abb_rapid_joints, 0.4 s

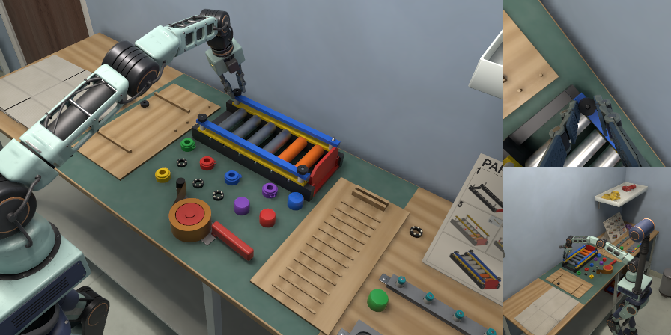R joints 1 69 24 37 -28 58 128, 813 78 115, 33 1 -94, 87 -38 31, 29. Torso joints 370. Base. Camera -102 -668 924, 57 42 -70, 61 -79 2
MoveAbsJ [1.1,68.9,24.3,36.6,-28.1,58.4,127.8], vmax, fine, tool0;
g_MoveTo 28.5;
Set_torso [370.3];
Set_base [0.0,0.0,0.0];

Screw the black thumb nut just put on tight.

MoveAbsJ [0.4,68.9,21.7,35.8,-24.7,58.9,144.0], vmax, fine, tool0;
g_MoveTo 42.0;
